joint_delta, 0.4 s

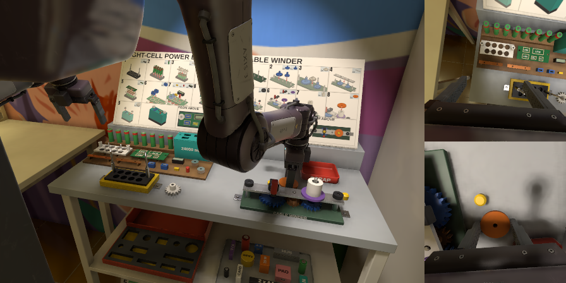R joints 8 4 25 74 -5 -83 73, 454 -401 13, 0 0 -100, 100 -5 0, 57. L joints -20 1 -2 127 0 -87 2, 408 218 184, 34 0 -94, 0 -100 0, 110. Torso joints 882. Base. Camera -238 -291 457, 89 16 -43, 19 -98 1

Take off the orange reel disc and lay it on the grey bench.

R500500500499500501500513 B500500500
